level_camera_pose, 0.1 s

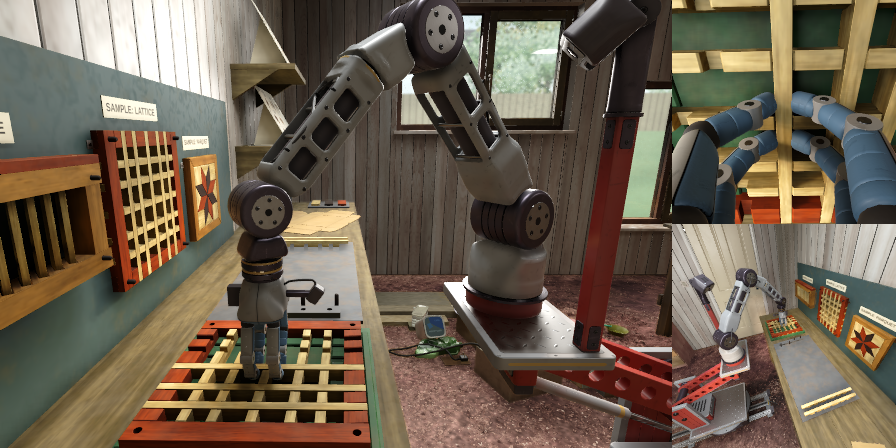R -109 351 533, 0 100 0, -2 0 -100, 7, tips 18 -11 145, 18 12 146, -18 12 145, -18 -12 146. Camera 1245, 0 23 97, 100 0 0
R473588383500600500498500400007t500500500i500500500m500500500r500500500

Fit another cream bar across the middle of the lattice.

R473590383500600500498500400000t500512495i500482492m500483493r500517492
